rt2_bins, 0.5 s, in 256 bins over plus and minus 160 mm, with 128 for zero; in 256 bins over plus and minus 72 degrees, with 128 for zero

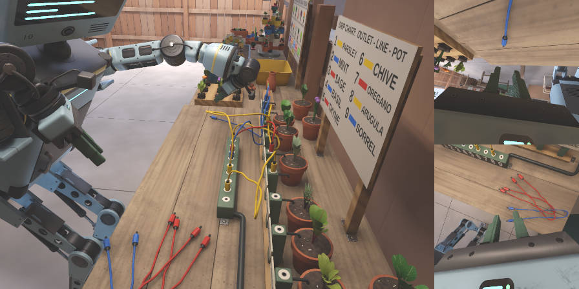R 403 -343 1066, 38 25 -89, 55 -83 1, 27. L 575 380 920, -60 34 -72, -48 -88 -2, 27. Base. Camera 692 -789 1370, -9 86 -50, 99 11 2

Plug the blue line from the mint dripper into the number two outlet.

0 128 128 128 128 128 128 192 128 128 128 128 128 128 192 129 145 128
